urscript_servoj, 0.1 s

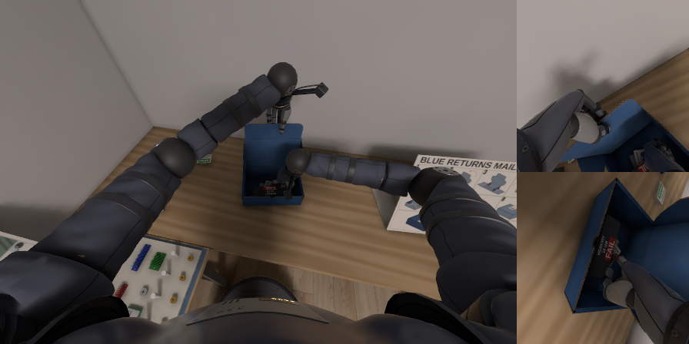R joints 65 35 -89 100 47 -75 1, 512 -155 68, 9 -59 -80, 46 74 -49, 0, tips 30 83 86, 25 145 95, 5 40 64, -9 38 59, -21 38 55. L joints 73 -4 -60 67 37 -90 50, 626 -90 270, -11 0 -99, -99 12 11, 0, tips 15 -38 124, 21 -51 126, 5 -51 125, -13 -47 122, -27 -49 109. Torso joints 759. Base. Head -1 52. Camera 124 -1 664, 61 -1 -79, -1 -100 0
servoj([1.1330, 0.6037, -1.5595, 1.7472, 0.8204, -1.3037, 0.0137]) # right
rq_move(255) # right
set_thumb([0.030, 0.083, 0.086]) # right
set_index([0.025, 0.145, 0.095]) # right
set_middle([0.005, 0.040, 0.064]) # right
set_ring([-0.009, 0.038, 0.059]) # right
set_little([-0.021, 0.038, 0.055]) # right
servoj([1.2822, -0.0629, -1.0423, 1.1670, 0.6474, -1.5718, 0.8646]) # left
rq_move(255) # left
set_thumb([0.015, -0.038, 0.124]) # left
set_index([0.021, -0.051, 0.126]) # left
set_middle([0.005, -0.051, 0.125]) # left
set_ring([-0.013, -0.047, 0.122]) # left
set_little([-0.027, -0.049, 0.109]) # left
set_torso([0.759])
set_base([0.000, 0.000, 0.0000])
set_head([-0.0102, 0.9111])

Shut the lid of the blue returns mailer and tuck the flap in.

servoj([1.1378, 0.5872, -1.5588, 1.7140, 0.8274, -1.3059, -0.0012]) # right
set_index([0.023, 0.139, 0.102]) # right
set_ring([-0.009, 0.038, 0.058]) # right
set_little([-0.021, 0.038, 0.054]) # right
servoj([1.2799, -0.0624, -1.0437, 1.1652, 0.6460, -1.5681, 0.8642]) # left
set_thumb([0.016, -0.057, 0.117]) # left
set_index([0.019, -0.038, 0.120]) # left
set_middle([0.004, -0.049, 0.124]) # left
set_ring([-0.012, -0.045, 0.121]) # left
set_base([0.000, 0.000, 0.0002])
